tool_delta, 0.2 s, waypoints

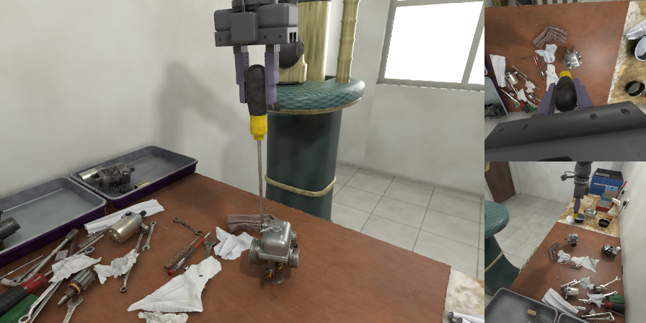R 22 90 450, 3 100 -1, 89 -3 -46, 33. Camera 437, -1 41 91, 100 3 0

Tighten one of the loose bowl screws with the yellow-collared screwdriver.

R500499500500500536490
